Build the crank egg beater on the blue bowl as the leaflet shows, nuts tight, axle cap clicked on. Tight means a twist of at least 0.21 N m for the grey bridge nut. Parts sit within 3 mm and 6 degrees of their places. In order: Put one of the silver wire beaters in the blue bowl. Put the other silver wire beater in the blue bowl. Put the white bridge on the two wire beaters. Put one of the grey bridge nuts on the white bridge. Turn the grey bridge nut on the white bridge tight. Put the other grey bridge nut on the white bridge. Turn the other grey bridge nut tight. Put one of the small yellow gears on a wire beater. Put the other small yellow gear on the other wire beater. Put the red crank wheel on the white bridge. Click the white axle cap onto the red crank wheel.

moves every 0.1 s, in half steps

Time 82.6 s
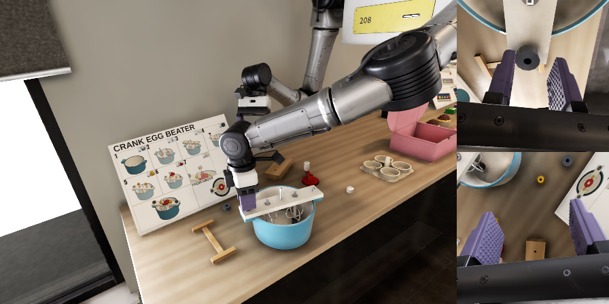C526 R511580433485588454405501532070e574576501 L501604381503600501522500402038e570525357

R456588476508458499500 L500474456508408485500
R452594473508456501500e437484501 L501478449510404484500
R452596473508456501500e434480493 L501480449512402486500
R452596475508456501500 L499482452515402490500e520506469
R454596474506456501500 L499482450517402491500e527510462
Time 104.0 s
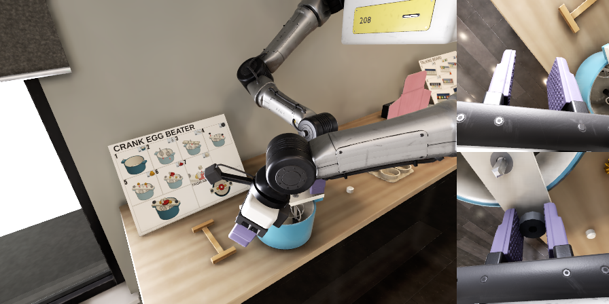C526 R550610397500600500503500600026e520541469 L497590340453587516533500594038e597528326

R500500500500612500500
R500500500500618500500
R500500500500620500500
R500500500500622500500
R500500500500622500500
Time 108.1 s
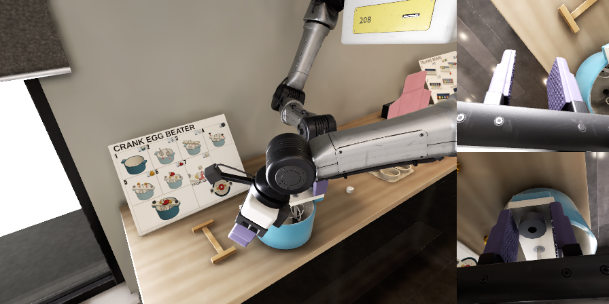C526 R550611397500600500540500409037e548566479 L497590340453587516533500594038e597528326

R500498500500378500500e434462493
R500500500500380500500
R498500500500380498500
R500500500500382498500e462468491
R500500500500382500500
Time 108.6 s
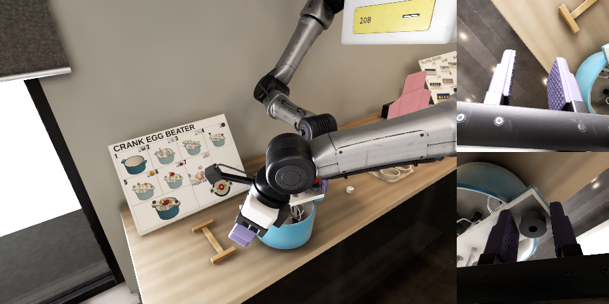C526 R550610397500600500600500495037e533556477 L497590340453587516533500594038e597528326

R500500500500380500500
R498498500500378500500
R500498500500378498500
R502500500500378498500
R500500498500378500500
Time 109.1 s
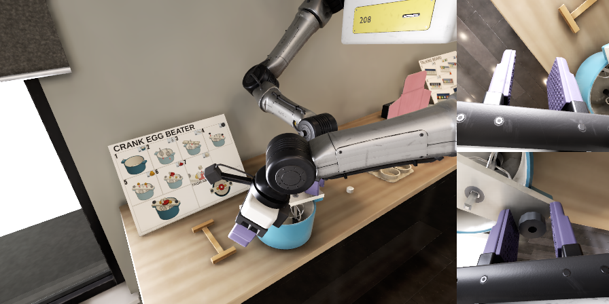C526 R550611398500600500549500587037e524546473 L497590340453587516533500594038e597528326

R500500498500378500500
R500500500500384498462
R500500500500424498500
R500498500500470500500
hold
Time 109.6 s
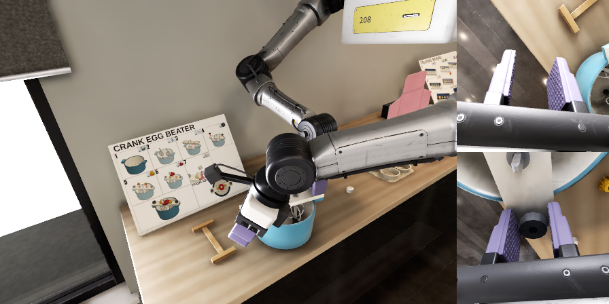C526 R550611397500600500472500596029e519539468 L497590340453587516533500594038e597528326

R500500500
hold
R500500500500504500500
R500500500500532500500
R500500500500566500500
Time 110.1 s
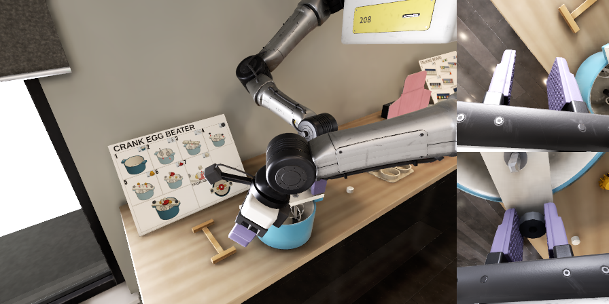C526 R550611397500600500481500598026e519540469 L497590340453587516533500594038e597528326

R500500500500594500500e517528518
R500500500500610500500
R500500500500618500500
R500500500500622500500
R500500500500622500500
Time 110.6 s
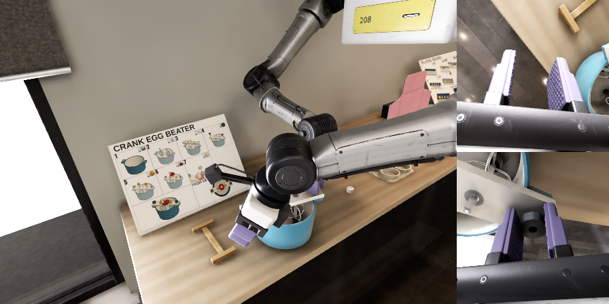C526 R550611397501600500571499570026e526549474 L497590340453587516533500594038e597528326

R500500500500620500500
R500500500500620500500
R500500500500622500500e542538512
R500500500500622500500
R500500500502620500500
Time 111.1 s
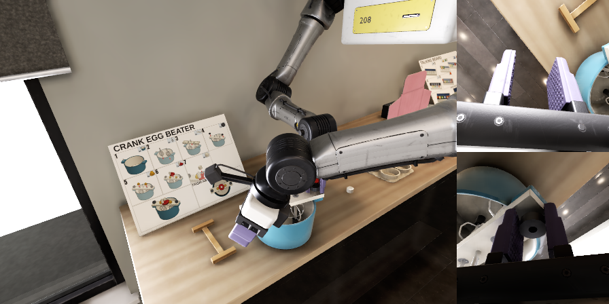C526 R550611397500600500594499467026e537560478 L497590340453587516533500594038e597528326

R500500498502620500500
R500500498500620500500
R500500498500622502500
R500500498500622502500e563528499
R500500498500620500500
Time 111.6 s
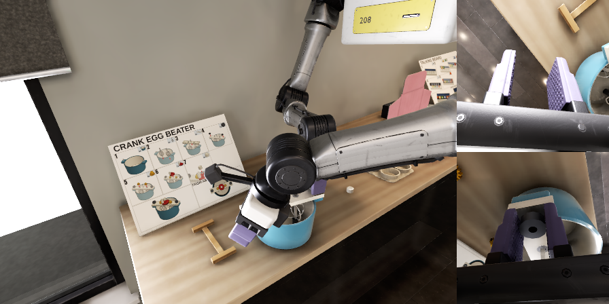C526 R550611397500600500512500401026e554569479 L497590340453587516533500594038e597528326

R500500498500620500500
R500500498500620500500
R500500498500620500500e572516483
R500500498500620500500
R500500498500620500500
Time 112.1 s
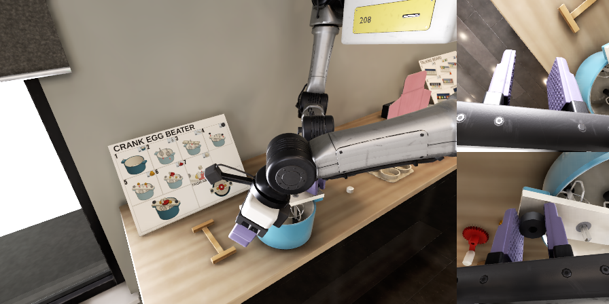C526 R550611397500600500417500445026e574574475 L497590341453587516533500594038e597528326

R500500498500620500500e577504471
R500500500500614500512e559500473
R500500500500580500500e530498485
R500500500500538500500
R500500500500512500500e494500501
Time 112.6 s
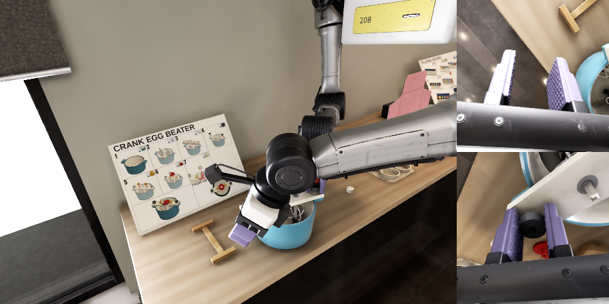C526 R550611398500600500403500523027e586574470 L497590340453587516533500594038e597528326

hold
hold
hold
hold
hold
R500500500500464500500e502500498
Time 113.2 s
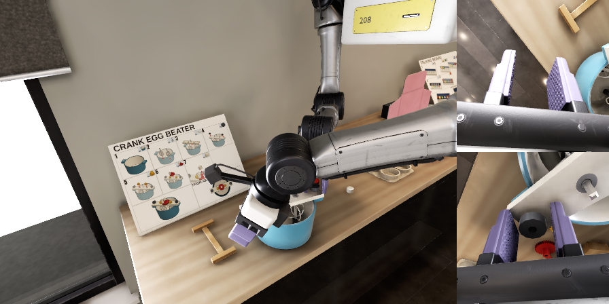C526 R550611398500600500402500522038e585574471 L497590340453587516533500594038e597528326

R500500498500428500500
R500500498500400500500
R498498500500386500500e416496531
R498500502500380498500
R498500502500380498500e410486523
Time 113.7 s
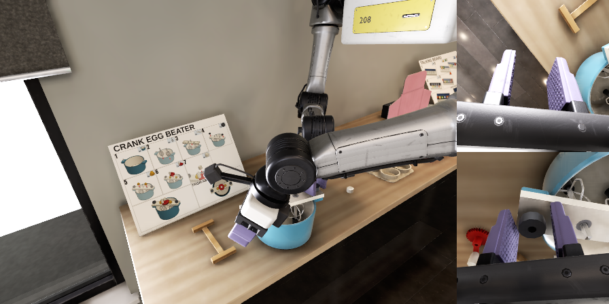C526 R550611397500600500427500431038e571574476 L497590340453586516533500594038e597528326

R500500500500378498500
R500500500500378500500
R500500500500380500500e425474509
R500500500500378498500
R498500500500378498500
